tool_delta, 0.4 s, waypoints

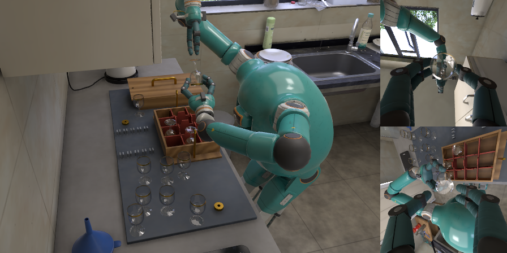R 28 461 1160, 8 86 -51, -14 51 85, 47, tips 0 -33 146, 12 32 147, -12 32 147. L 34 557 1098, -16 -26 95, -99 0 -16, 40, tips 0 29 146, 12 -28 147, -12 -29 147. Base. Camera 828, 1 57 82, 100 -2 0

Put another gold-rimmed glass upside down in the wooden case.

R504503528502500500496t500504499i500497499m500497499 L500500500500500500485t500492499i500505499m500506499 B500500500
